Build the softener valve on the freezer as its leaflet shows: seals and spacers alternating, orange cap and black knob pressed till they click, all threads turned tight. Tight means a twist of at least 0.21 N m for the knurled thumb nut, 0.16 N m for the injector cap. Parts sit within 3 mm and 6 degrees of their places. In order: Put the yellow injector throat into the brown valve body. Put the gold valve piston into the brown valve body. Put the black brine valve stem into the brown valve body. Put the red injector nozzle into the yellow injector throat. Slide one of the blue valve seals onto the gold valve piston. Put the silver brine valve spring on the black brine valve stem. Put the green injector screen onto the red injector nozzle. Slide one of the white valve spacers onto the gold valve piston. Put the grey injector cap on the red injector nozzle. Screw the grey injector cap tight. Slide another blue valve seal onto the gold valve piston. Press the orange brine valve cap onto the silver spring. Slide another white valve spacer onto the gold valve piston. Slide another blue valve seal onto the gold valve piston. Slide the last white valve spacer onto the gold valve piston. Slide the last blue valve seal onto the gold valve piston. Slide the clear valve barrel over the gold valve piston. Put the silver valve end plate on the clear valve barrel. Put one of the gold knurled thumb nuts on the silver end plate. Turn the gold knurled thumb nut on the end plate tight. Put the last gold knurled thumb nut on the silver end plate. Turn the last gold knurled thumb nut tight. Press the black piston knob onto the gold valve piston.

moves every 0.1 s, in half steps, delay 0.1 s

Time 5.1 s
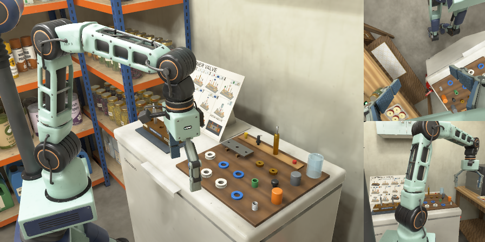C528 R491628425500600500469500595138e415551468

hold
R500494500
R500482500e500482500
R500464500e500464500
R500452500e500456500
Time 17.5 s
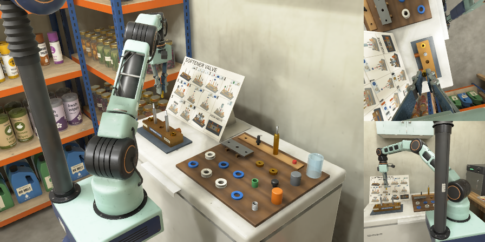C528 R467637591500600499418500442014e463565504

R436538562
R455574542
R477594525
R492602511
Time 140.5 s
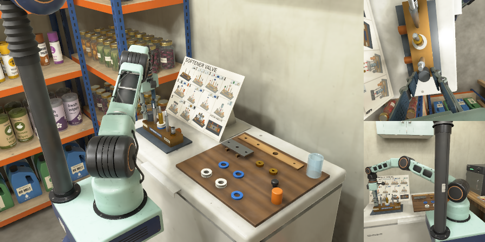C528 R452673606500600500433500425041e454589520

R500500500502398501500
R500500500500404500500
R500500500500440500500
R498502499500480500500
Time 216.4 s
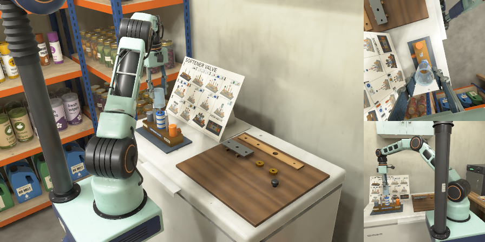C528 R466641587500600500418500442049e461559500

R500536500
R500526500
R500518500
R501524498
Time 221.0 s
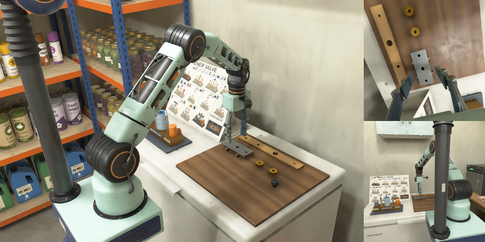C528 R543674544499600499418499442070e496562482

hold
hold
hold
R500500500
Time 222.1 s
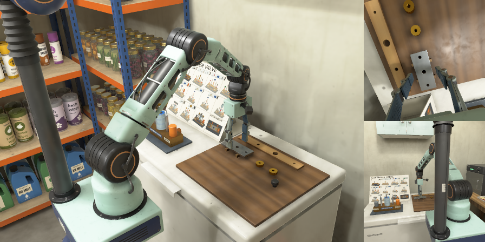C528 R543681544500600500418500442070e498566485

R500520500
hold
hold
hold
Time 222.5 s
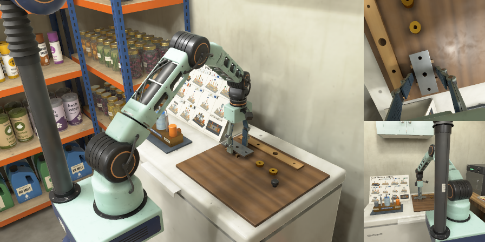C528 R544685544500600500418500442071e499568486

R500500500500500500460
R500500500500500500460
R500500500500500500460
R500500500500500500460
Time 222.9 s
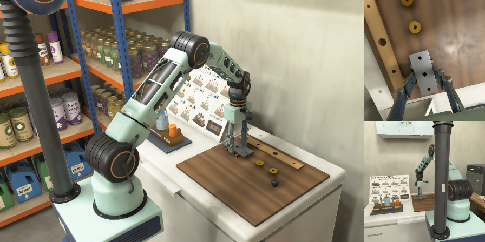C528 R544685544500600500418500442053e499568486

R500500500500500500490
R500500500500500500490
R500496500500500500490
R500480500
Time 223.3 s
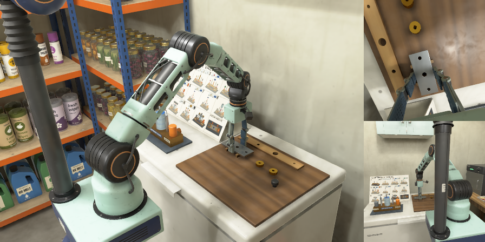C528 R544685544500600500418500442053e499568486

R499456502
R491428506
R483408510
R470400518
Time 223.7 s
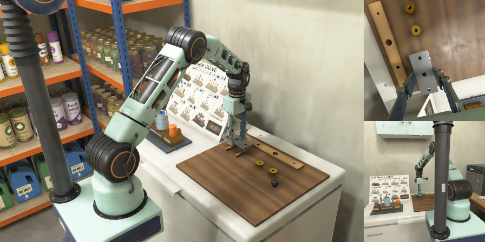C528 R542674545500600500418500442053e497564484

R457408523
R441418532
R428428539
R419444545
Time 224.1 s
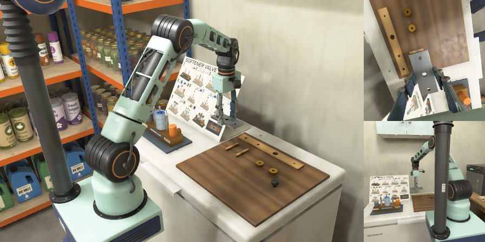C528 R532654551500600500418500442053e488556481

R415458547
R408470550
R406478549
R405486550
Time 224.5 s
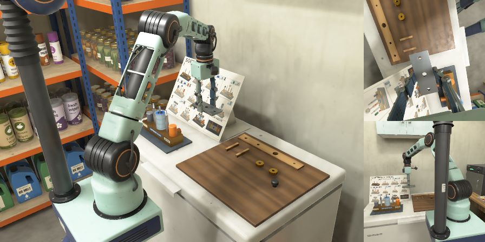C528 R512646562500600500418500442053e480552484

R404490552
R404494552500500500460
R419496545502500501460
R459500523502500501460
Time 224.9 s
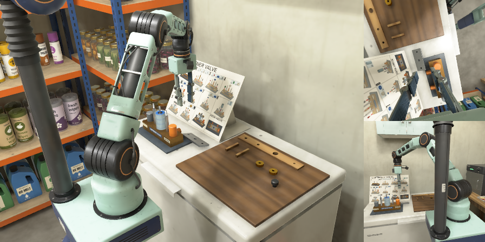C528 R491643573500600500418500442036e472553490

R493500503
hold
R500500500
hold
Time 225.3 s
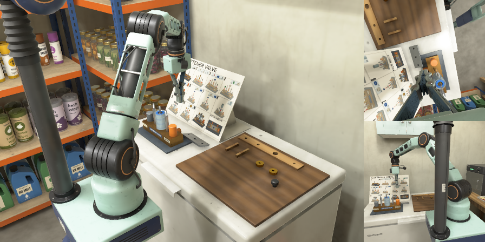C528 R488643574500600500418500443000e470554491

R503502500500500500540
R510512497499500502540
R520526497498500503540
R530548499497500505540
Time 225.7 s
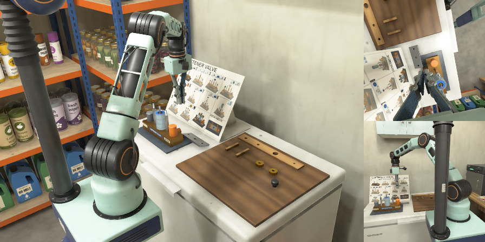C528 R490645574499600500418499442009e471554491

R538564498494502508540
R542576496493502510536
R545578495493502510500
R540578496496500509500
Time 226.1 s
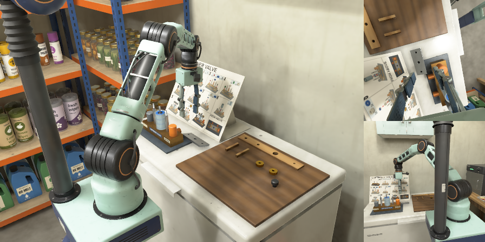C528 R498660573493600495418491444064e478562496

R537576497496500509500
R524568497495502507500
R512558496497502505500
R502542497
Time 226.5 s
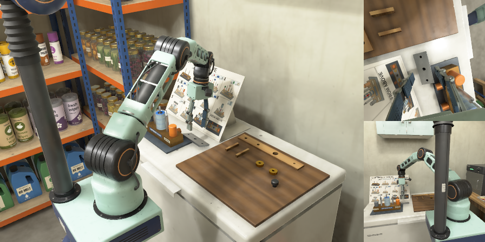C528 R505676573486599491418483445065e486575502

R498530499500500500500
R498514499
R498504499
hold
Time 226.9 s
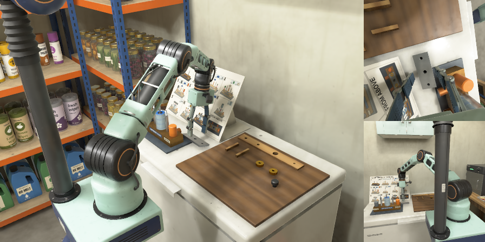C528 R505681572486598490418483445065e487578503

hold
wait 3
R497510500499500502500
R494522501
R494528501
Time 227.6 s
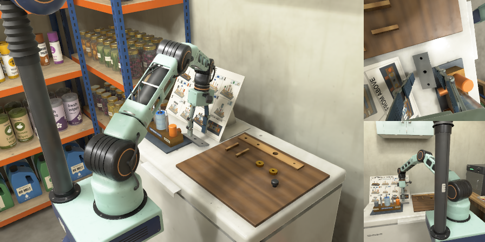C528 R505682572485598490418482445065e487579504

R497526498
R497524498
R497522498
R498512499
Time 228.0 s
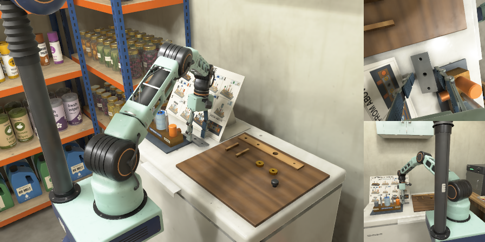C528 R504687572485598490419482445065e488581505

hold
R500500500
hold
R498500499500500500460
R500500500500500500460
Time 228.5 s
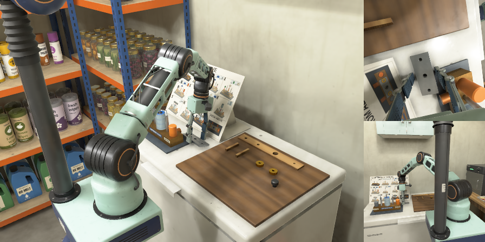C528 R503689572485598490418482445065e488581505

R500500500500500500460
R500500500500500500460
R500500500500500500490
R500500500500500500490
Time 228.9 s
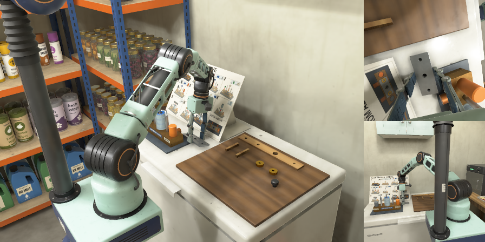C528 R503689572485598490418482445054e488581505

R500500500500498500490
hold
R500498500
R501484498
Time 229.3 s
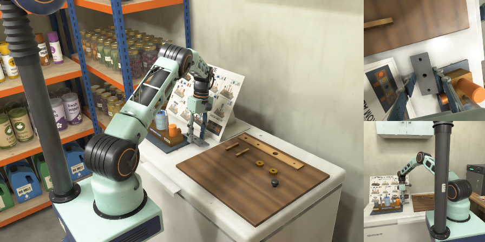C528 R503689572485598490419482444053e488581505

R501464498
R502450497
R502442497501500498500
R501432498503500495500
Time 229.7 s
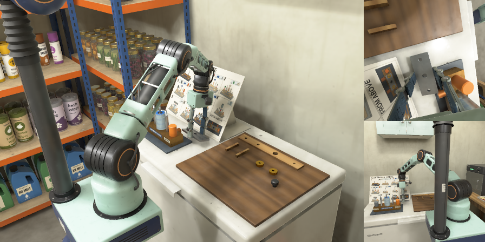C528 R504681571486598490419483444053e487578503

R502418501505500493500
R500416500505500493500
R500416500506500492500
R496416502504500491500
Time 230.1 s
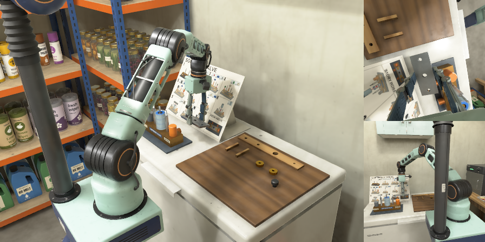C528 R504664571491599494418489444053e483568498

R488418506503498492500
R465430514505498493500
R441448522506500492500
R420470529505500489500
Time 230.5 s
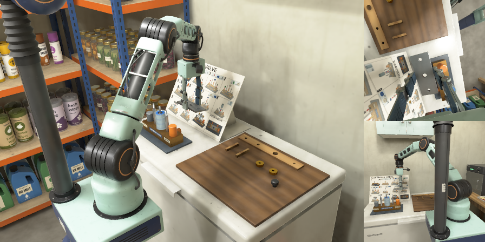C528 R499647574497600498418496443053e477559493

R410490534505500489500
R403498536507498490500
R404500535509498491500
R414500532507500493500
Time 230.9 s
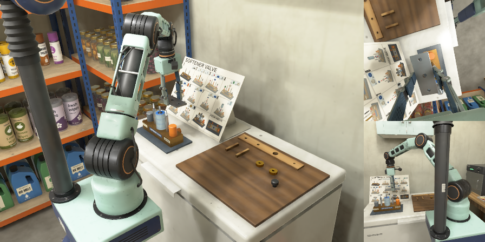C528 R478645581505600503419506442053e466555494

R430504526505500493500
R458516514
R487526505
R502520501502500501500
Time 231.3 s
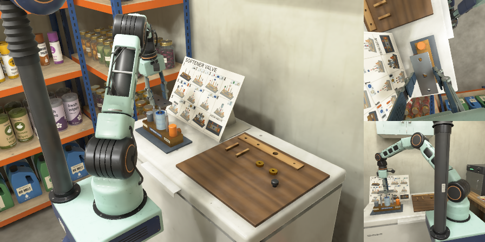C528 R465647586510599505419511443053e458556497

hold
hold
hold
hold
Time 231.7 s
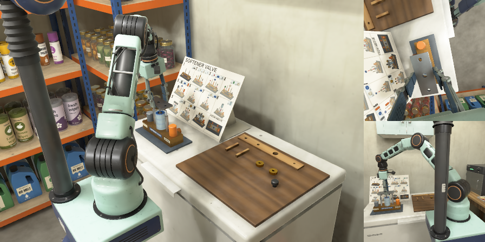C528 R466649586509599506419511443053e458556497

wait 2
R500508500
R498518499
R498520499
R501516498
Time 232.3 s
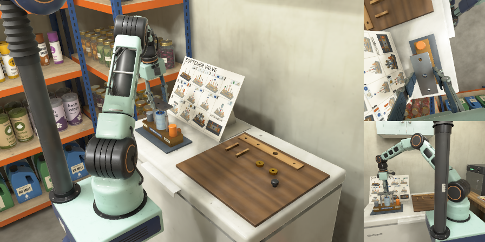C528 R466651586509599506419511443053e458556498

R501520498
R500528500
R500528500
R500522500
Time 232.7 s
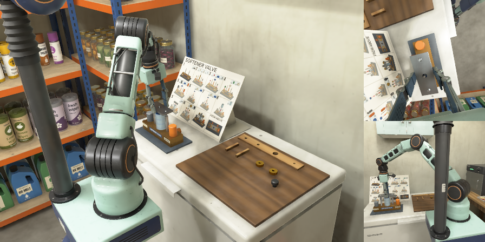C528 R466656586509599506419511443053e459558499

hold
R500502500
R500500500
hold
R500500500500500500514
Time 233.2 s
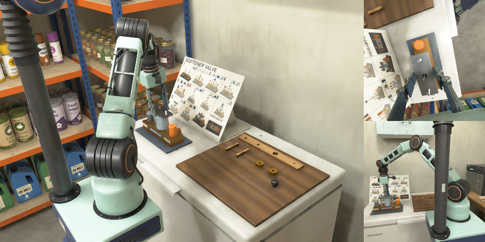C528 R466659586509599506419511443053e459559500

hold
hold
hold
R500498500
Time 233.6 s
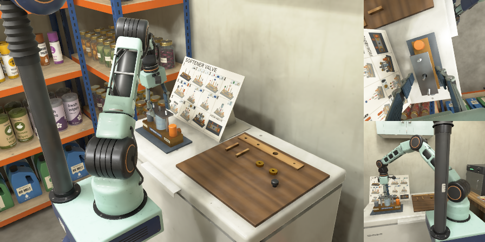C528 R466659586509599506419511443068e459559500

R500480500
R500456500500498500500
R500428500500492500500
R505412496499484502500
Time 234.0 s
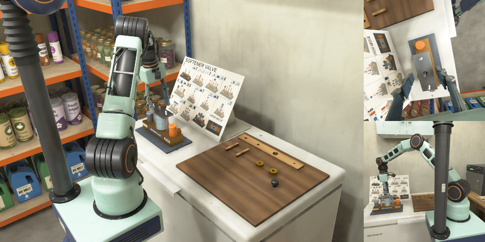C528 R466652586509599506420511441068e459557498

R533432477498478503500
R564468455498476503500
R582504440498476503500
R584524437497476500500
